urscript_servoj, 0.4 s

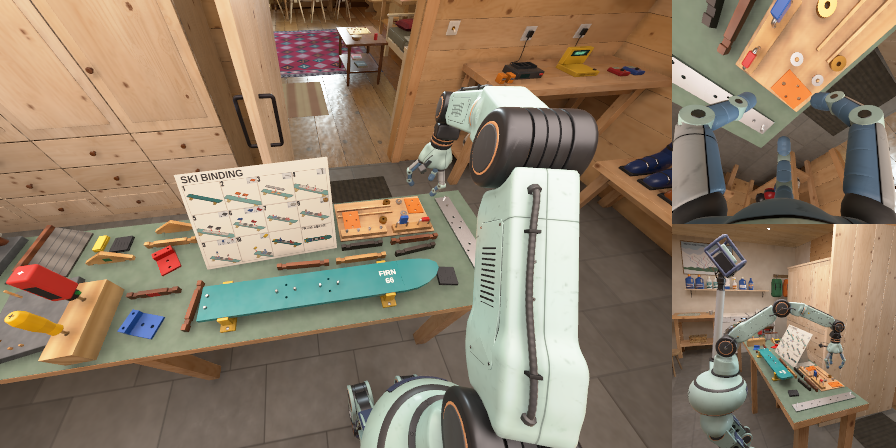R joints 17 42 64 2 67 -29, 588 -186 146, 0 0 -100, 98 18 0, 69, tips 0 -43 146, 36 21 146, -36 21 146. Torso joints 283. Base. Head -9 52. Camera 46 199 678, 61 -9 -78, -15 -99 0
servoj([0.3027, 0.7278, 1.1225, 0.0361, 1.1709, -0.5004])
rq_move(131)
set_thumb([0.000, -0.043, 0.146])
set_index([0.036, 0.021, 0.146])
set_middle([-0.036, 0.021, 0.146])
set_torso([0.283])
set_base([0.000, 0.000, 0.0000])
set_head([-0.1501, 0.9009])

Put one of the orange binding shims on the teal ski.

servoj([0.2942, 0.8676, 0.9642, 0.0338, 1.1885, -0.9568])
rq_move(123)
set_thumb([0.000, -0.044, 0.146])
set_index([0.039, 0.022, 0.146])
set_middle([-0.039, 0.022, 0.146])
set_base([0.000, 0.000, 0.0005])
